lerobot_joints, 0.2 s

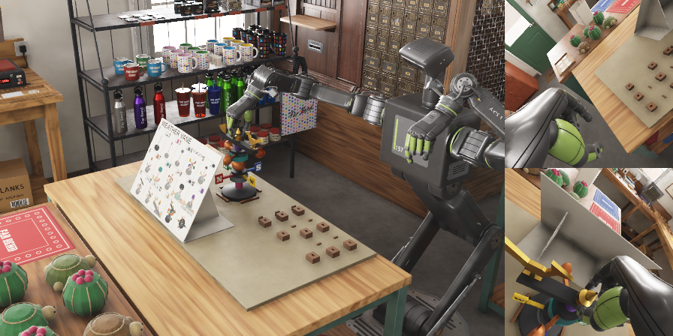R joints 105 68 -83 93 76 -78 31, 537 -399 243, 3 -1 -100, 99 -10 3, 12, tips 15 29 125, 15 68 125, 7 44 70, -10 41 62, -21 40 56. L joints 122 66 -70 119 100 -100 47, 364 250 355, 0 -1 -100, -99 17 0, 21, tips 15 -22 124, 15 -72 126, 6 -43 74, -10 -40 66, -21 -39 59. Torso joints 354. Base. Camera 1553 1208 1008, -50 -75 -42, -83 56 0
{"right_j1.pos": 105.0, "right_j2.pos": 68.1, "right_j3.pos": -82.6, "right_j4.pos": 93.3, "right_j5.pos": 76.5, "right_j6.pos": -77.8, "right_j7.pos": 31.0, "right_grip.pos": 13, "right_thumb_x.pos": 15.3, "right_thumb_y.pos": 29.2, "right_thumb_z.pos": 124.5, "right_index_x.pos": 15.3, "right_index_y.pos": 68.0, "right_index_z.pos": 125.1, "right_middle_x.pos": 6.6, "right_middle_y.pos": 44.4, "right_middle_z.pos": 69.7, "right_ring_x.pos": -10.0, "right_ring_y.pos": 41.4, "right_ring_z.pos": 62.3, "right_little_x.pos": -21.3, "right_little_y.pos": 40.4, "right_little_z.pos": 56.1, "left_j1.pos": 122.4, "left_j2.pos": 65.6, "left_j3.pos": -69.7, "left_j4.pos": 118.5, "left_j5.pos": 100.3, "left_j6.pos": -100.1, "left_j7.pos": 47.1, "left_grip.pos": 21, "left_thumb_x.pos": 15.0, "left_thumb_y.pos": -22.0, "left_thumb_z.pos": 124.4, "left_index_x.pos": 15.4, "left_index_y.pos": -72.2, "left_index_z.pos": 125.7, "left_middle_x.pos": 6.1, "left_middle_y.pos": -43.1, "left_middle_z.pos": 74.2, "left_ring_x.pos": -10.2, "left_ring_y.pos": -40.2, "left_ring_z.pos": 66.0, "left_little_x.pos": -21.1, "left_little_y.pos": -39.1, "left_little_z.pos": 59.5, "t1.pos": 354.4, "forward.pos": 0.0, "left.pos": 0.0, "turn_left.pos": 0.0}

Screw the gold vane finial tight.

{"right_j1.pos": 105.0, "right_j2.pos": 68.0, "right_j3.pos": -82.6, "right_j4.pos": 93.3, "right_j5.pos": 76.5, "right_j6.pos": -77.9, "right_j7.pos": 31.1, "right_grip.pos": 18, "right_thumb_x.pos": 13.3, "right_thumb_y.pos": 25.7, "right_thumb_z.pos": 124.0, "right_index_x.pos": 17.3, "right_index_y.pos": 71.1, "right_index_z.pos": 124.5, "right_middle_x.pos": 6.6, "right_middle_y.pos": 44.4, "right_middle_z.pos": 68.9, "right_ring_x.pos": -10.1, "right_ring_y.pos": 41.4, "right_ring_z.pos": 61.8, "right_little_x.pos": -21.0, "right_little_y.pos": 40.4, "right_little_z.pos": 56.3, "left_j1.pos": 122.4, "left_j2.pos": 65.6, "left_j3.pos": -69.7, "left_j4.pos": 118.5, "left_j5.pos": 100.3, "left_j6.pos": -100.1, "left_j7.pos": 47.0, "left_grip.pos": 22, "left_thumb_x.pos": 15.1, "left_thumb_y.pos": -21.9, "left_thumb_z.pos": 124.5, "left_index_x.pos": 15.3, "left_index_y.pos": -72.3, "left_index_z.pos": 125.6, "left_middle_x.pos": 6.1, "left_middle_y.pos": -43.1, "left_middle_z.pos": 74.3, "left_ring_x.pos": -10.2, "left_ring_y.pos": -40.3, "left_ring_z.pos": 66.0, "left_little_x.pos": -20.8, "left_little_y.pos": -39.0, "left_little_z.pos": 59.5, "t1.pos": 354.4, "forward.pos": 0.1, "left.pos": -0.2, "turn_left.pos": 0.0}
